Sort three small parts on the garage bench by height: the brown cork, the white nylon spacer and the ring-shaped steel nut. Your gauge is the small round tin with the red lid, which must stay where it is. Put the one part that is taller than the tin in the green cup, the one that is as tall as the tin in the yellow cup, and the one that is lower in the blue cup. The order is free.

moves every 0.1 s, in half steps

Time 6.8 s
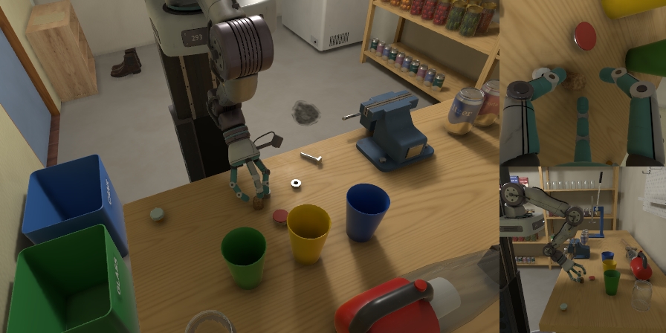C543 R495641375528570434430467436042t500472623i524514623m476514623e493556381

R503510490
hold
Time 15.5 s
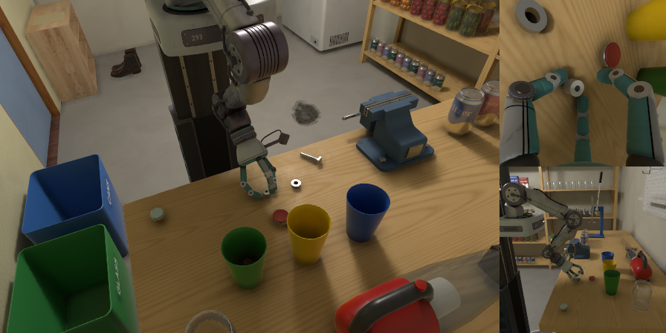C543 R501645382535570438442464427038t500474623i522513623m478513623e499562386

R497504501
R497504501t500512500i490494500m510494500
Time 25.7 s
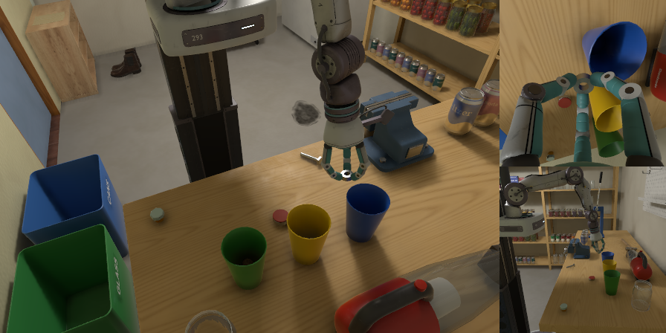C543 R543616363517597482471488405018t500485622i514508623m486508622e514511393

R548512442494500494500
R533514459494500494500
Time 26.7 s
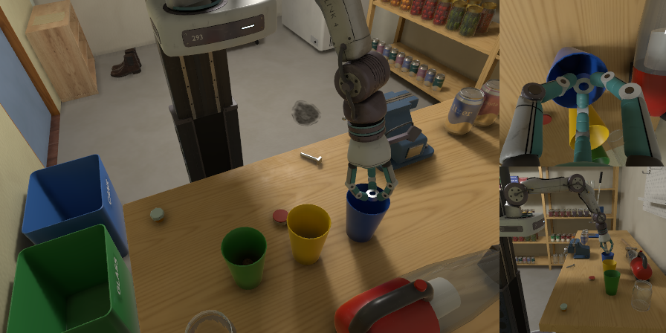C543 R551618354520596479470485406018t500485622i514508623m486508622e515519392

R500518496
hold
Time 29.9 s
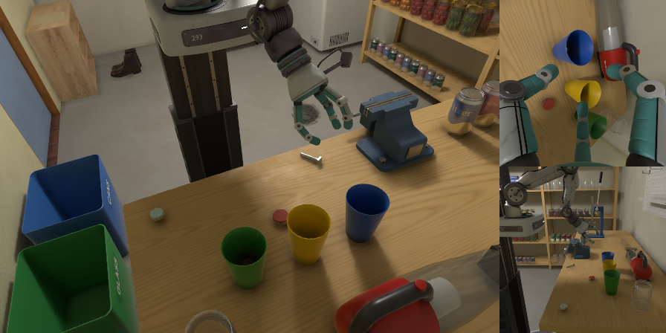C543 R533594373548571448461465415060t500464623i532518623m468518623e511497397

hold
hold
hold
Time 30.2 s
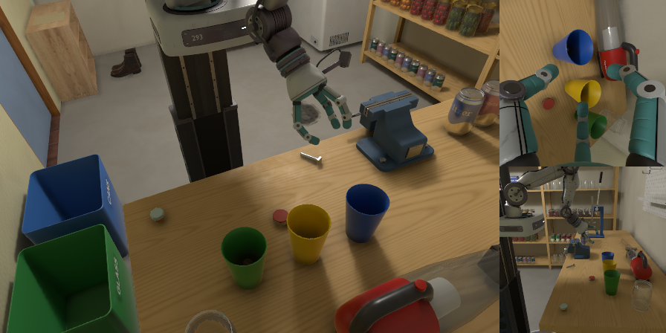C543 R533594373548571448461465415060t500464623i532518623m468518623e511498397

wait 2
R496502500
hold
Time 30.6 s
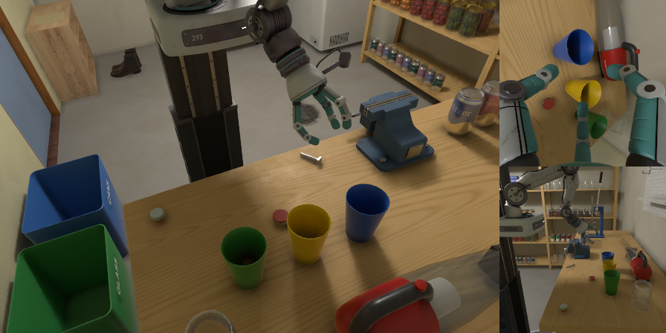C543 R533595373548571448461465415060t500464623i532518623m468518623e511498396

hold
hold
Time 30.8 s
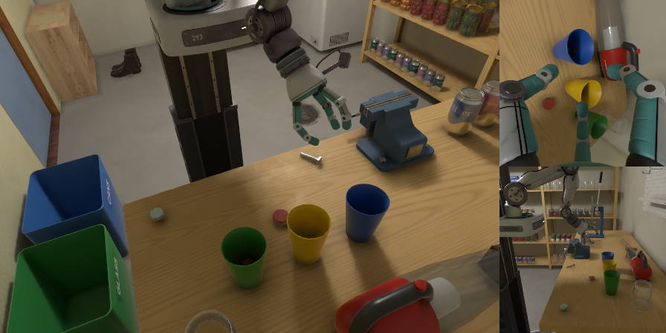C543 R533595373548571448461465415060t500464623i532518623m468518623e511498396

hold
hold
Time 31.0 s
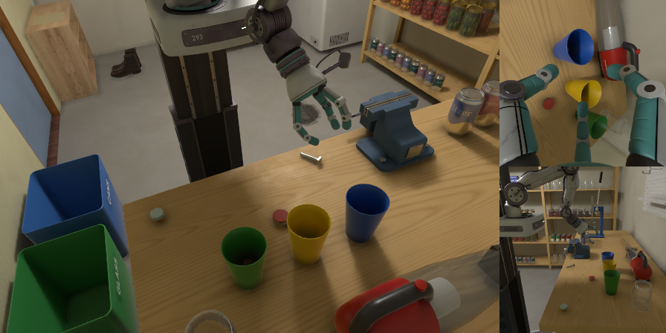C543 R533595373548571448461465415060t500464623i532518623m468518623e511498396

hold
hold
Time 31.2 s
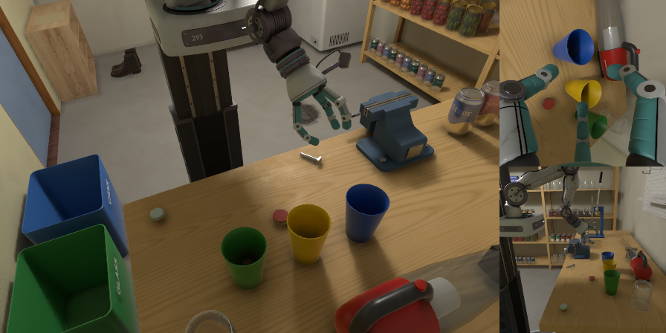C543 R533595373548571448461465415060t500464623i532518623m468518623e511498396

hold
hold
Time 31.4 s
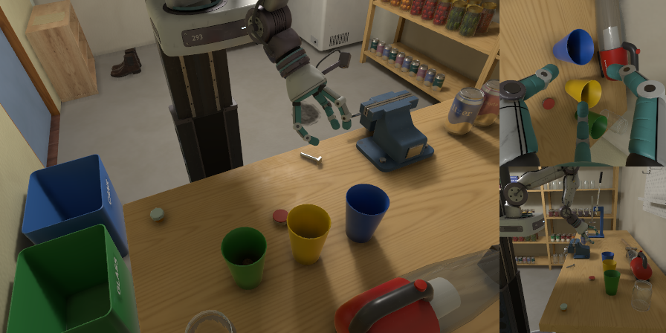C543 R533595373548571448461465415060t500464623i532518623m468518623e511498396

done
